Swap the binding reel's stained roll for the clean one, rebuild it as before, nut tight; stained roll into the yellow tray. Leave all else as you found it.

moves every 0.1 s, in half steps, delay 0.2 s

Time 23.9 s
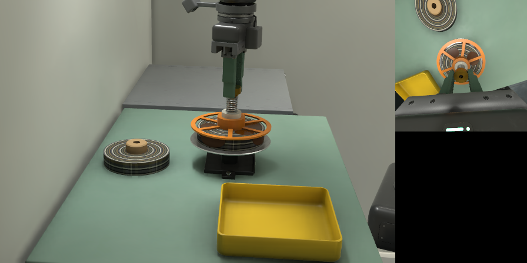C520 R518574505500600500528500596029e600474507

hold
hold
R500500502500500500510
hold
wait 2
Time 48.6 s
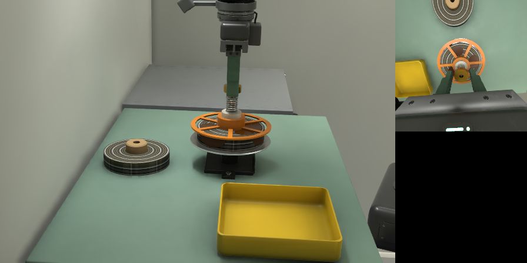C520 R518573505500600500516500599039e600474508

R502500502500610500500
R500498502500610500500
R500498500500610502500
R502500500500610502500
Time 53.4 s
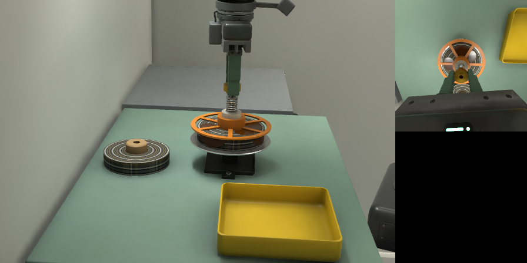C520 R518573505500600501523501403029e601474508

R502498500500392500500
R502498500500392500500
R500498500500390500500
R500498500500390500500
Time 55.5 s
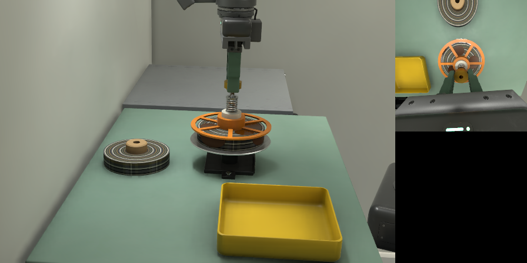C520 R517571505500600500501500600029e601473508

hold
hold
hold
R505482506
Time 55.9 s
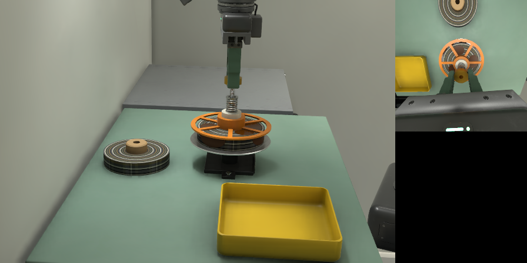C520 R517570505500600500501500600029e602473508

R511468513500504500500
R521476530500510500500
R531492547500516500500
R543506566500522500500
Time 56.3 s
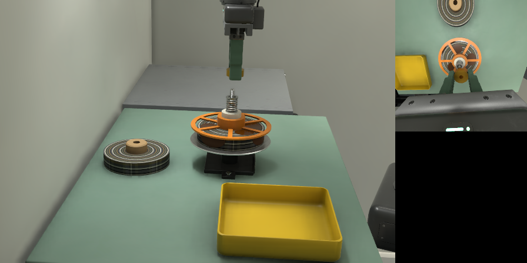C520 R520566508500600500505500600029e606473509

R552512579500526500500
R557520585500530500500
R555528585502532500500
R550542577502532498500
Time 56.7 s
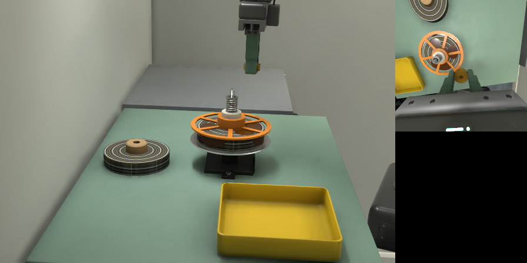C520 R529568522500600499521501598029e612472512

R545556570500532500500
R536572557500520500500
R529584543
R519594528502500500500
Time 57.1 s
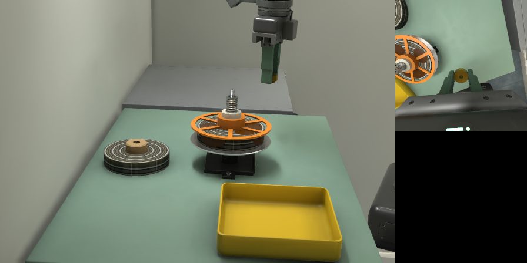C520 R539578538499600499544502590029e615472513

R512594515
R505582506
R502566502
R500548500
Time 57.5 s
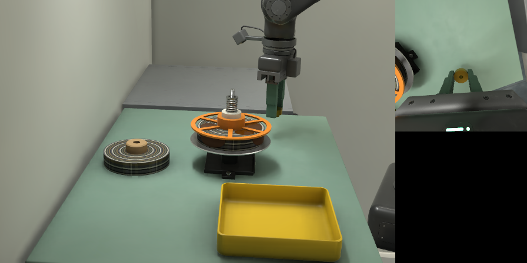C520 R543601544500600499544501590029e599474517

R500532500
R500516500
R502504500
hold
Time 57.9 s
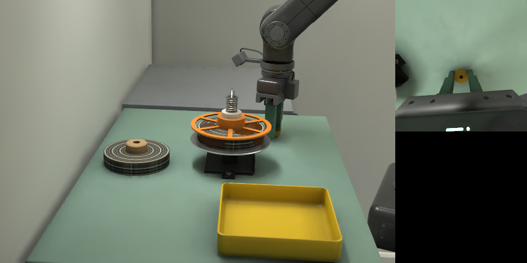C520 R543609544500600499544501590029e592476518

hold
R502502500500500500512
hold
hold
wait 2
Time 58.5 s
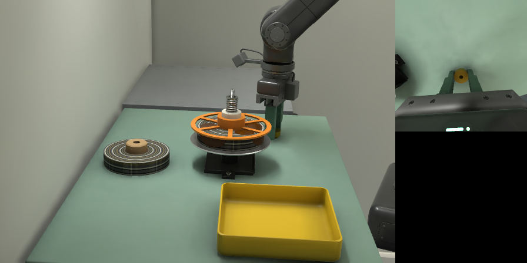C520 R543609544500600500544501590030e592476518

hold
R500490500
R500476500
R502450500
R502418500
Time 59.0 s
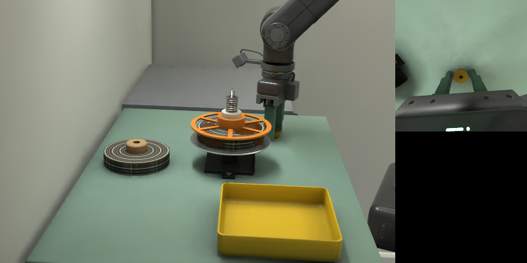C520 R543608544500600500544501590041e592476518

R500398500
R500392498
R495394490
R488400477
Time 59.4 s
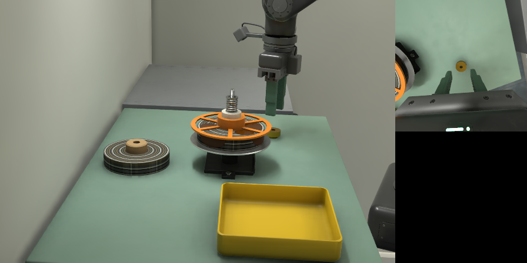C520 R543592544499600500544501590041e607473515

R476418462500496504500
R467442453503486514500
R458466440506478521500
R448480425507474525500
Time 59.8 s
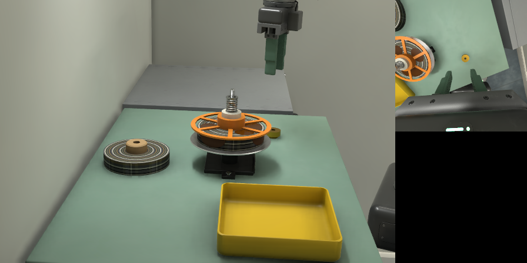C520 R540571539498600500543501590041e620472513

R441490416507474527500
R438496410507474527500
R441502414505474526500
R450508427504478522500
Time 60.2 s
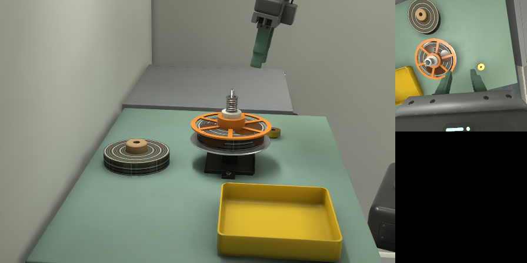C520 R529565523480598504526502597041e625472513

R464522447504484518500
R476542466501490510500
R486558481
R495566492
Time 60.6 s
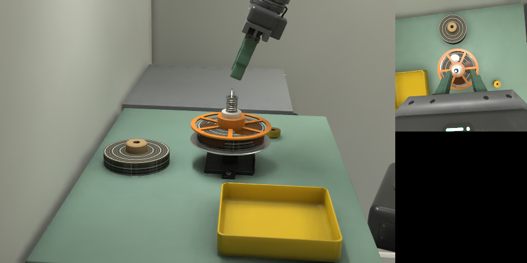C520 R518567507464593503510500600041e622472513

R500550500500500502500
R502522502
R502504500
hold
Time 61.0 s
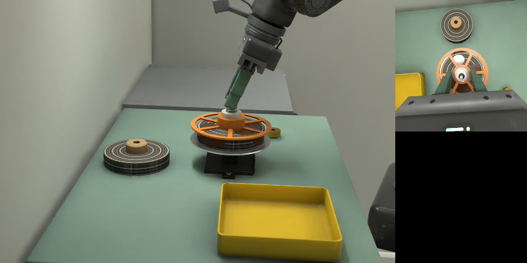C520 R516580505462593503508500600041e613472510

hold
R500500502500500500475
hold
hold
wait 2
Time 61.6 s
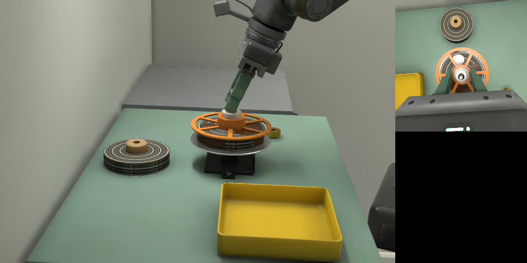C520 R516580505462592503508500600035e613472510

hold
R502486500
R502462500
R500446500
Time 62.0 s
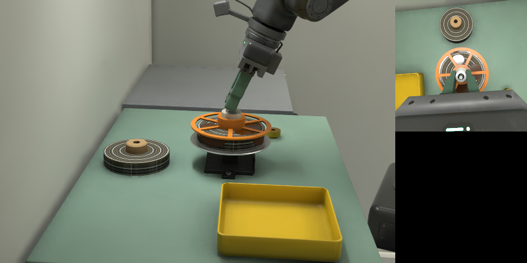C520 R517580505462593503508500600021e614472510

R500440502
R501444506
R503454514500502500500
R505472532500508500500
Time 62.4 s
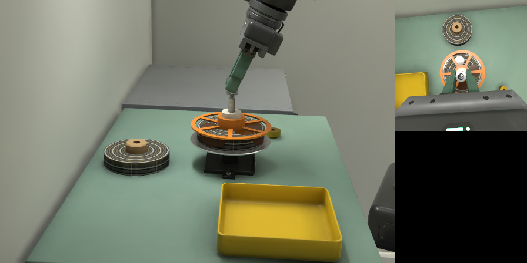C520 R516570505462592503508500600021e619472512

R508490554500516500500
R512504575500522500500
R516510593500526500500
R515518603500530500500
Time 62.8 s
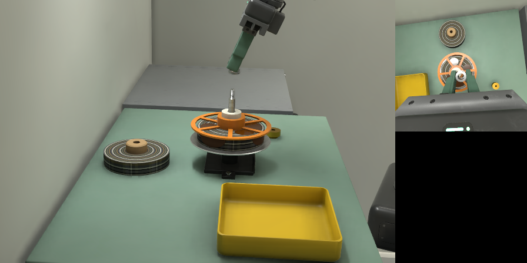C520 R518563512462592505514501599021e624472513

R515526603502532500500
R516538597502532500500
R515550587502534500500
R512566573502528500500
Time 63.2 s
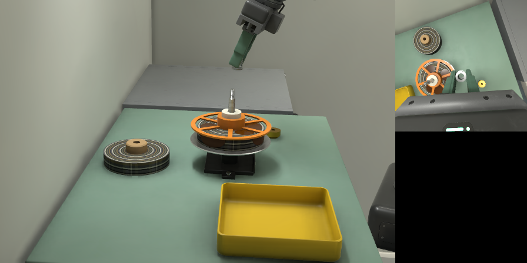C520 R521567533464593512535501594021e623472513

R510582559
R506592542
R504594524
R503588512
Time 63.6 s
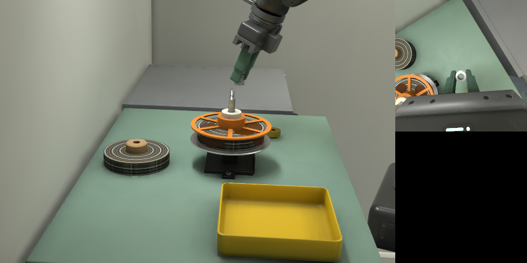C520 R523581549467593519551501586021e612472514

R502574504
R502558500
R502542498
R500524498
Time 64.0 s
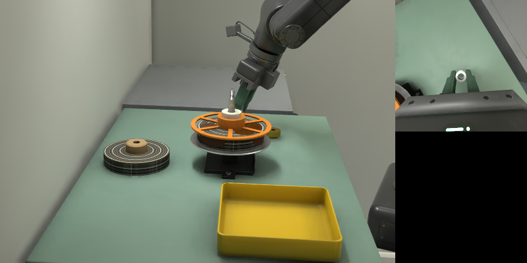C520 R524601553467593519551500586021e595475517

R500508500
hold
R502500500
hold
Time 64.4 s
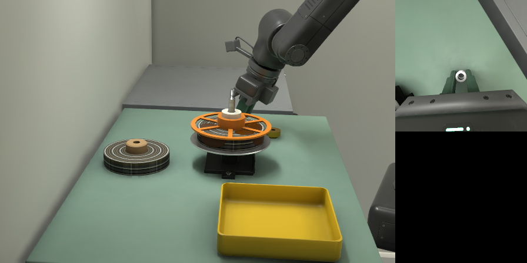C520 R524607553467592519551500586021e589477518

hold
R502500500500500500533
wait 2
R500500500
hold
